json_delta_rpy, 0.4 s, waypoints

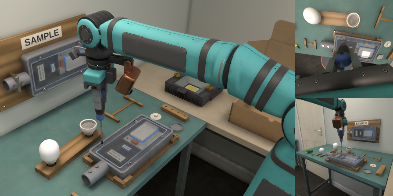R 471 181 214, 0 0 -100, 71 -71 0, 31. Camera -264 468 751, 71 -43 -55, -49 -87 5

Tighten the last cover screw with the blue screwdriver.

{"arm": {"position": {"x": -0.6, "y": 1.1, "z": 2.6}, "rotation": {"roll": 0.1, "pitch": 0.1, "yaw": 56.1}, "grip": 0.20}}
